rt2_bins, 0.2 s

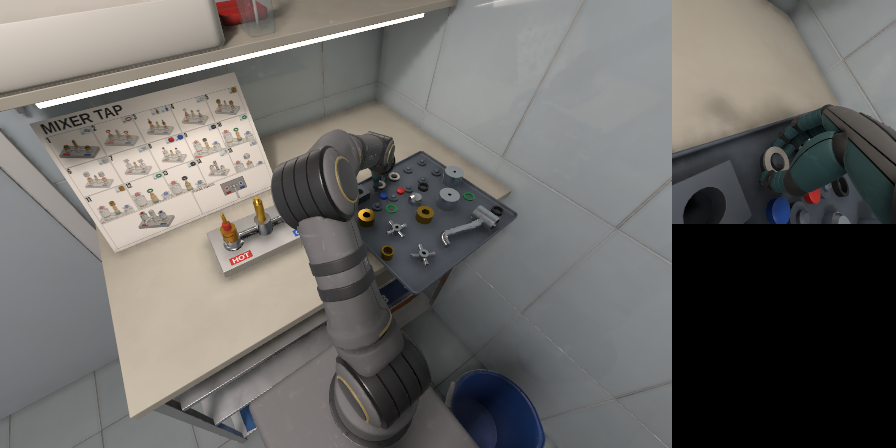R 457 -342 17, 0 0 -100, 48 -88 0, 25, tips 13 20 105, 20 57 106, 6 59 105. Base. Head -34 50. Camera 3 115 591, 53 -36 -76, -56 -83 0

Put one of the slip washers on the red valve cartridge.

0 128 128 130 128 128 128 223 128 128 128 127 127 127 128 127 128 128 128 128 128 128
